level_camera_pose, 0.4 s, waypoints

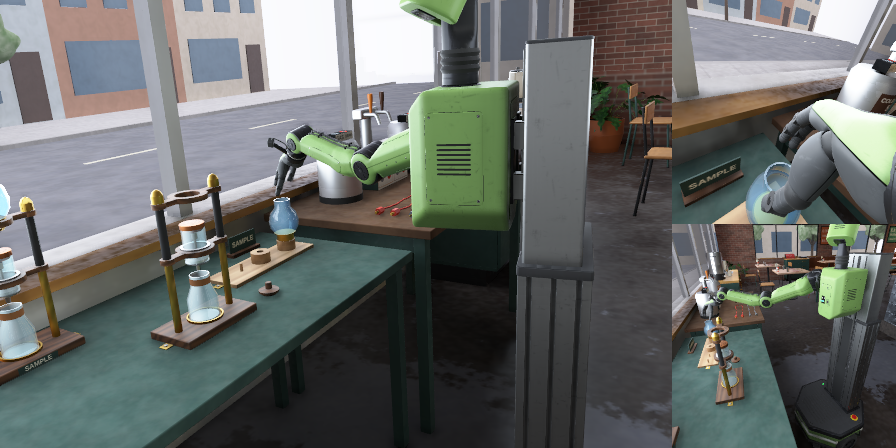R -208 375 1757, -38 92 10, -5 -12 99, 68, tips 15 5 124, 24 88 126, 6 88 125, -10 40 66. Base. Camera 595, -2 28 96, 100 7 0
R448594689462592510495488599068t500500500i500500500m500500500r500500500 B500500500

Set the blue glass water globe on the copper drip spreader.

R450597692461591511497486599068
